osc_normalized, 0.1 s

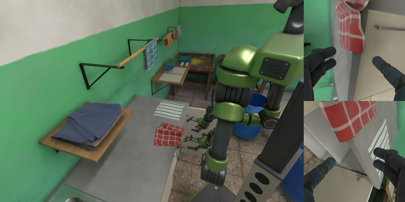R 434 3 962, 78 18 -60, 60 3 80, 65, tips 0 -42 145, 12 41 147, -12 40 147. L 328 147 938, 76 54 -37, -30 -22 -93, 62, tips 0 40 145, 12 -39 146, -12 -39 147. Base. Camera -168 761 1838, 69 -46 -56, -58 -81 -5

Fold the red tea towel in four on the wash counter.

[0.000, 0.006, -0.024, 0.025, -0.067, 0.080, -0.05, 0.000, 0.000, 0.000, 0.000, 0.006, 0.000, 0.000, 0.000, 0.000, 0.004, 0.002, -0.010, 0.023, -0.039, -0.026, -0.02, 0.000, 0.000, 0.000, 0.000, 0.000, 0.000, 0.000, 0.000, 0.000, 0.000, 0.000, 0.000]
